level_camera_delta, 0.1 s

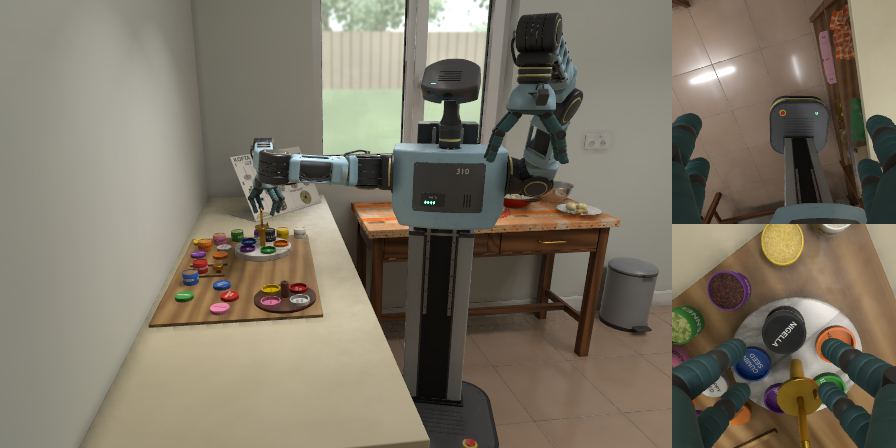R -248 458 1647, 0 100 1, 90 1 -43, 52, tips 19 -34 131, 19 34 130, -19 34 131, -19 -34 131. L 368 151 932, 0 100 0, -99 0 17, 112, tips 19 66 131, 19 -66 131, -19 -66 131, -19 66 131. Base. Camera 605, 0 30 95, 100 0 0

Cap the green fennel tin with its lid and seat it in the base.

R484436458499518500500t500500500m500500500r500500500 L500500500500500500500 B500500500
